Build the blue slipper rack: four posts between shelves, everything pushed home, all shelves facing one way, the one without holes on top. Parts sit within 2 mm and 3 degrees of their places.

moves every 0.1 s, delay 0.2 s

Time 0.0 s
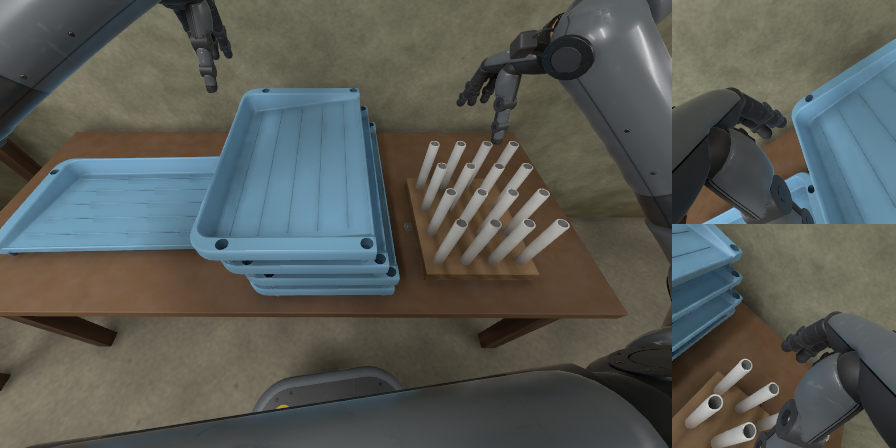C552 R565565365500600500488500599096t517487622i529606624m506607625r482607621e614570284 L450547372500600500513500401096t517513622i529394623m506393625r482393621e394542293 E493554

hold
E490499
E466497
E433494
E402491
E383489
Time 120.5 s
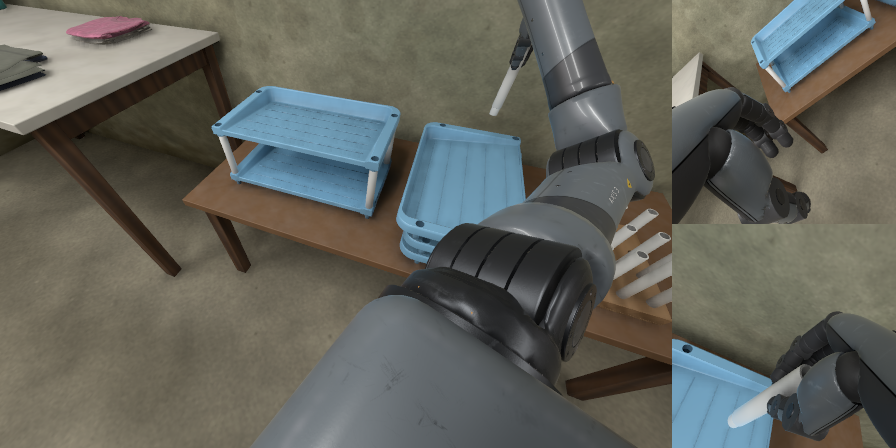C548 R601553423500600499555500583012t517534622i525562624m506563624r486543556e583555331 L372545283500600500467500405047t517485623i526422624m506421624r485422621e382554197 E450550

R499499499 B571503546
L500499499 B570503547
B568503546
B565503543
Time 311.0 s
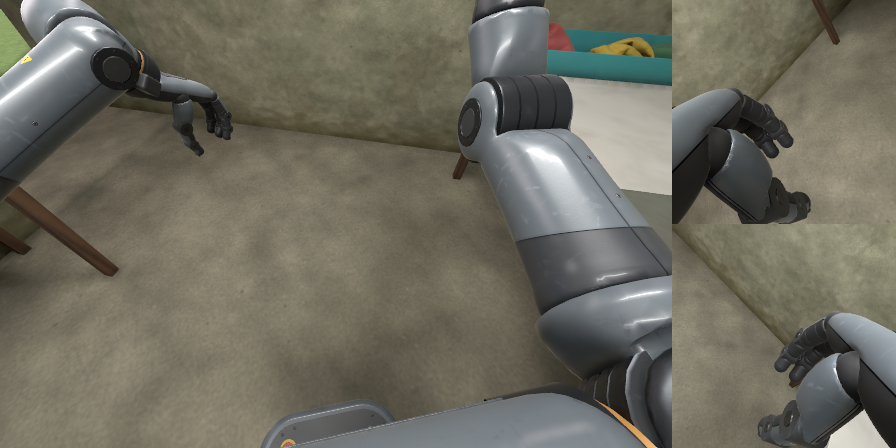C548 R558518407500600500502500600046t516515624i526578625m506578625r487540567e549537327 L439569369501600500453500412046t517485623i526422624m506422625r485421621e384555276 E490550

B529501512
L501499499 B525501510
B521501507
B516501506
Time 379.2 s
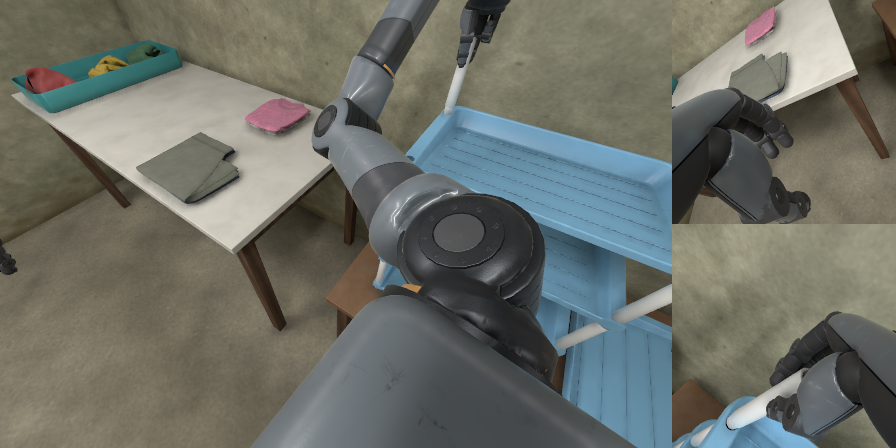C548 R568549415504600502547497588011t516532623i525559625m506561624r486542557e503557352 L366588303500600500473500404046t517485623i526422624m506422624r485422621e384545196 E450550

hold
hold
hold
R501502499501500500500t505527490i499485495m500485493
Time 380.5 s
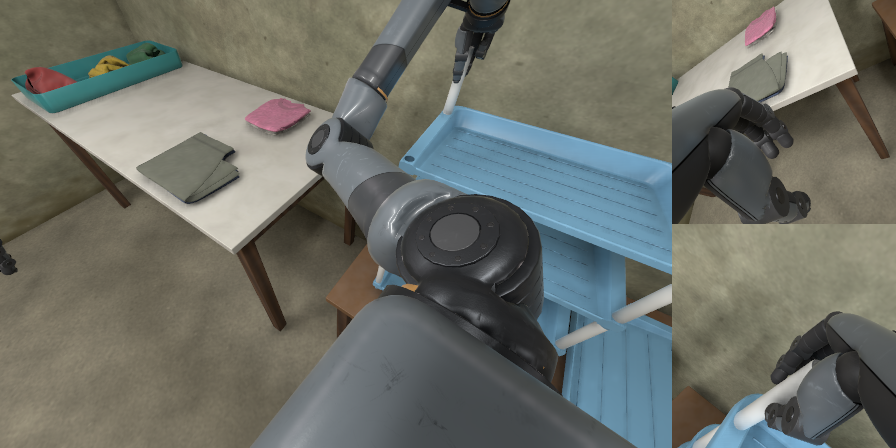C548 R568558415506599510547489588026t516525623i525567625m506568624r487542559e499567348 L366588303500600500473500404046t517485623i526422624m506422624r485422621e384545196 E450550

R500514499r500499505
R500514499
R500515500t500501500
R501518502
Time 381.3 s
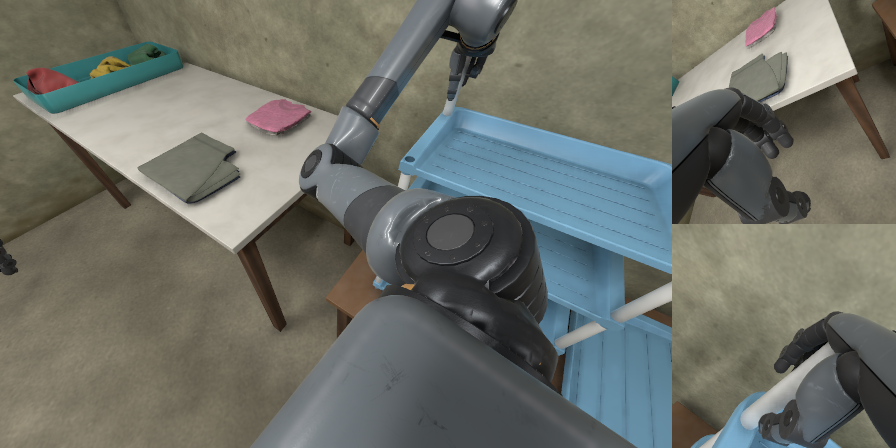C548 R569563416509598517547480586042t517518624i526576625m506576625r487540566e498572346 L366588303500600501473501404046t517485623i526422624m506422624r485422621e385545197 E450550

R500488502
R501469502497499501500
R500451500496500502500
R499443498494500502500
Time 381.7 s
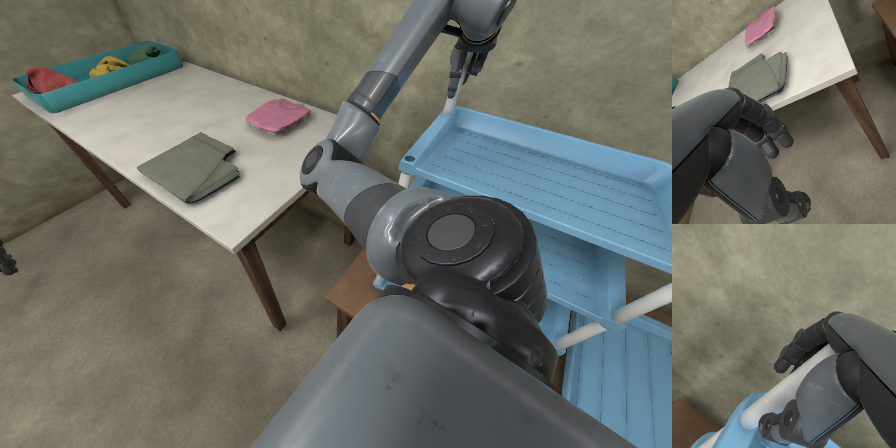C549 R568559415508599515547483587042t517518624i526576625m506576625r487540566e499567347 L366588303500600500473500404046t517485623i526422624m506422624r485422621e384545195 E450550

R499443499493500503500e517450514
R502446500493500504500e518446511
R506450498494501505500
R511459491496503503500e516459502
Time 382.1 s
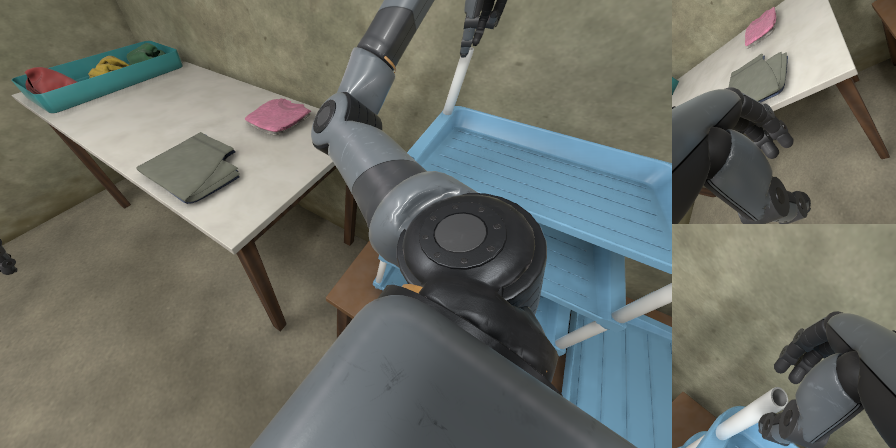C548 R568536415504600505547494588042t517518624i526576625m506576625r487540566e507546354 L366588303500600501473501404046t517485623i526422624m506422624r485422621e384545196 E450550

R513470486499503501500e506469498
R508483490e500482497
R502494496501501500500
hold
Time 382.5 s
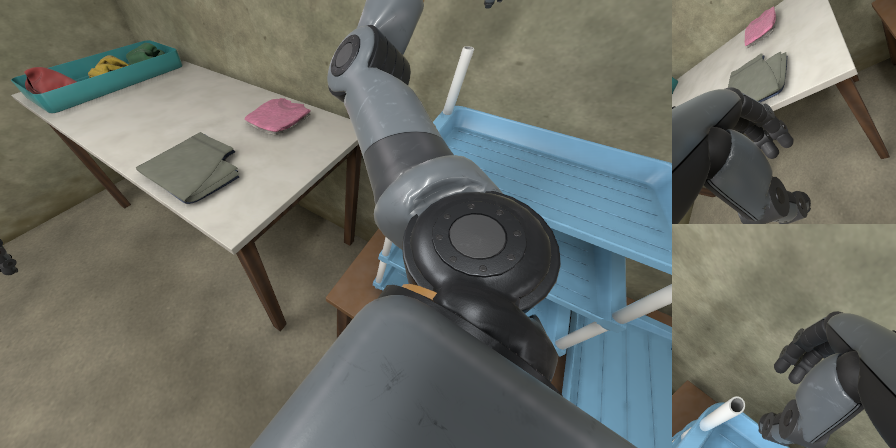C548 R572520411500600500550500587042t517518624i526576625m506576625r487540566e510532354 L366588303500600500473500404046t517485623i526422624m506422624r485422621e384545196 E450550

hold
hold
hold
hold
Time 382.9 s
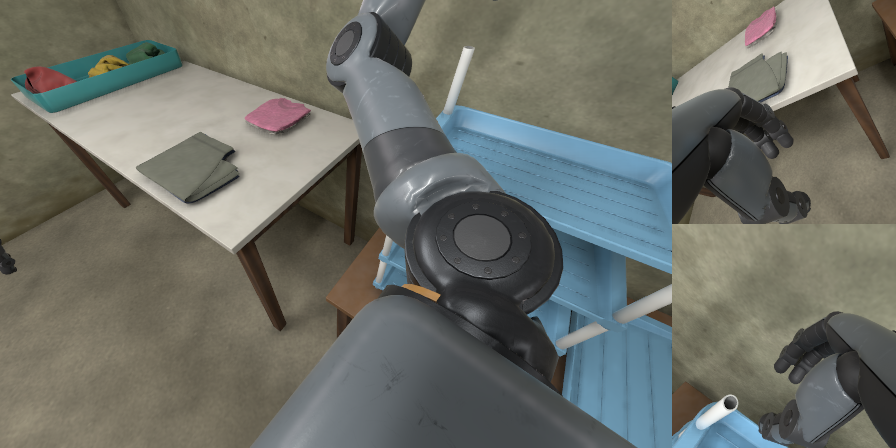C548 R572519410500600501551500586042t517518624i526576625m506576625r487540566e510531353 L366588303500600500473500404046t517485623i526422624m506422624r485422621e384545195 E450550

R500500499
hold
hold
hold
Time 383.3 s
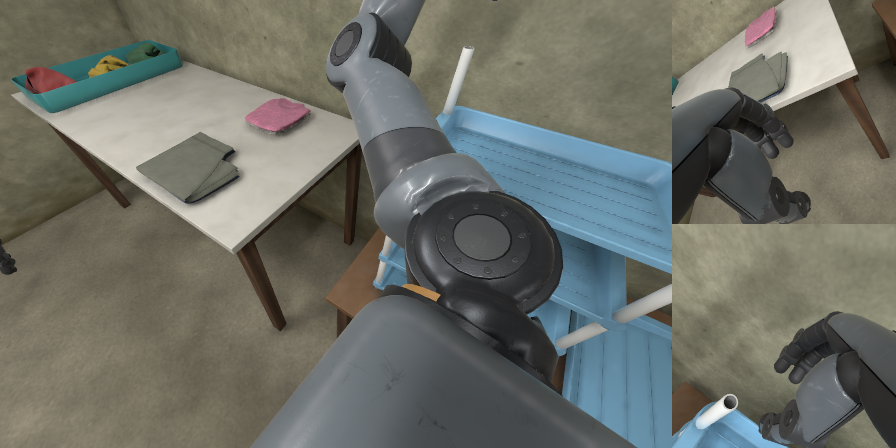C548 R572519410500600501551499586042t517518624i526576625m506576625r487540566e510532354 L366588303500600500473500404046t517485623i526422624m506422624r485422621e384545196 E450550

hold
B498500499
B494500498
B487500495
B480500492
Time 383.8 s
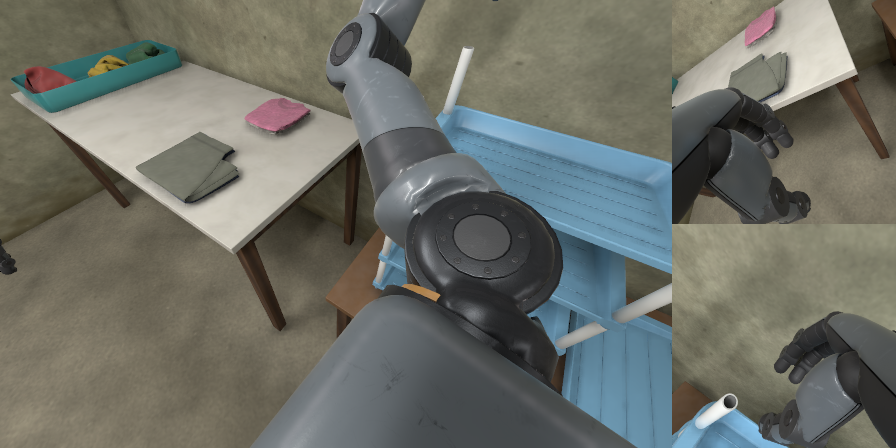C548 R572519410500600500551499586042t517518624i526576625m506576625r487540566e511531353 L366588303500600500473500404046t517485623i526422624m506422624r485422621e385545195 E450550

B472500489
B466500487
B460501485
B454501483
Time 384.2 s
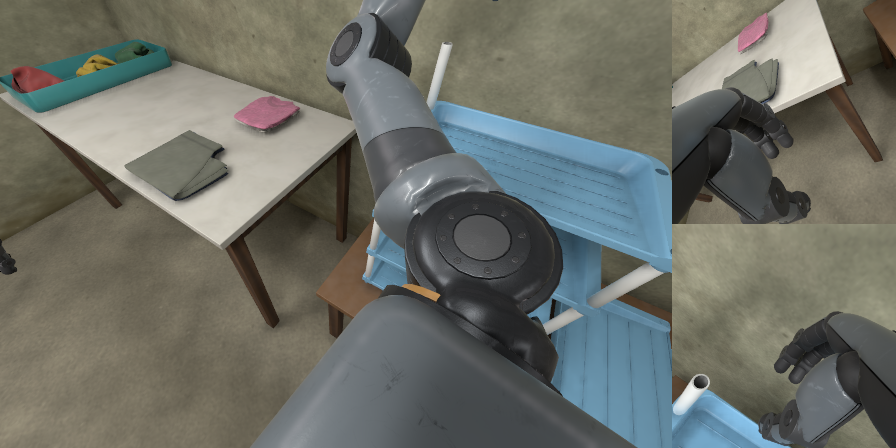C548 R572519410500600500551499586042t517518624i526576625m506576625r487540566e510532353 L366588303500600500473500404046t517485623i526422624m506422624r485422621e385545195 E450550

B449501482
B444501482
B440501479
R502499498 L501499499 B436501477
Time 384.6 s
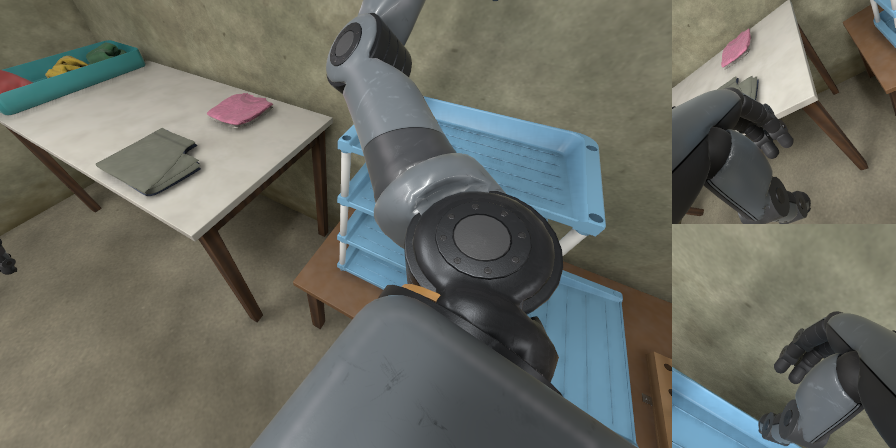C548 R572519410500600500551499586042t517518624i526576625m506576625r487540566e510532353 L366588303500600500473500404046t517485623i526422624m506422624r485422621e385545195 E450550

B433502476
B430502475
B429502475
B428502476
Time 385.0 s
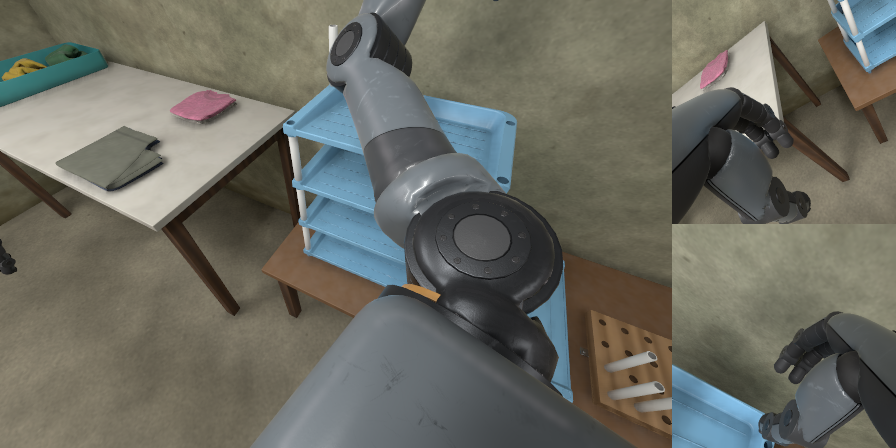C548 R572519410500600500551499586042t517518624i526576625m506576625r487540566e510531353 L366588303500600500473500404046t517485623i526422624m506422624r485422621e384545195 E450550

B427502475
B427502476
L500500500 B429501476
B431501476
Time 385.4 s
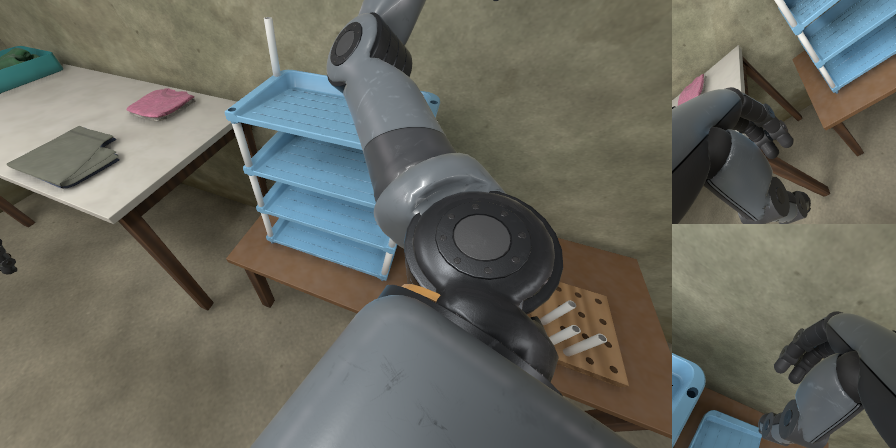C548 R572519410500600501551499586042t517518624i526576625m506576625r487540566e510531354 L366588303500600500473500404046t517485623i526422624m506422624r485422621e384545196 E450550

R499500500 B433502476
B436502476
B440501479
B444501483
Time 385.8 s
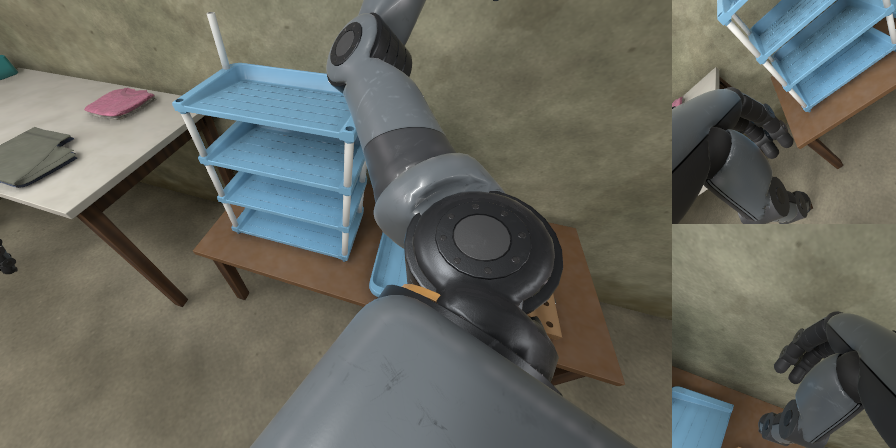C548 R572519410500600501551499586042t517518624i526576625m506576625r487540566e510531354 L366588303500600500473500404046t517485623i526422624m506422624r485422621e384545196 E450550

R497500500 L498501499 B449501483
B454501483
B460501486
B466501489
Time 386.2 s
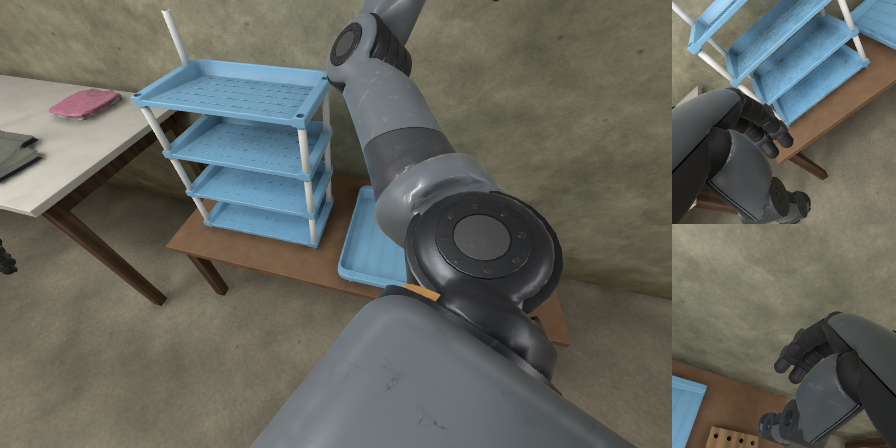C548 R572519410500600501551499586042t517518624i526576625m506576625r487540566e510532354 L366587303500600501473501404046t517485623i526422624m506422624r485422621e384545196 E450550

B473500491
B480500494
B487500495
B494500496
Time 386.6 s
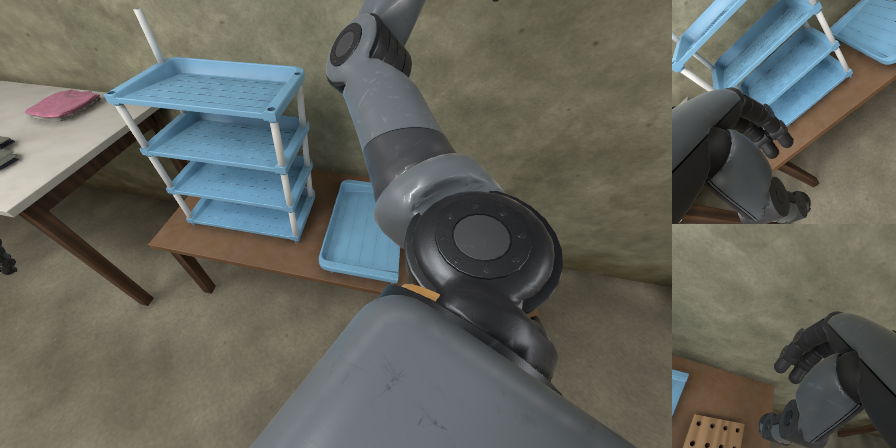C548 R572519410500600501551499586042t517518624i526576625m506576625r487540566e509532354 L365587303500600500473500404046t517485623i526422624m506422624r485422621e384545196 E450550

R498500502
hold
hold
hold
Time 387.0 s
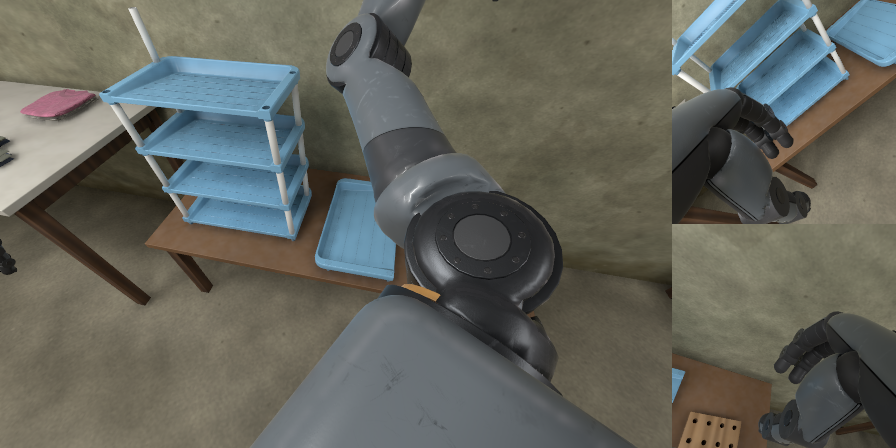C548 R572519410500600501551499586042t517518624i526576625m506576625r487540566e510532353 L366588303500600500473500404046t517485623i526422624m506422624r485422621e384545195 E450550

hold
hold
hold
hold
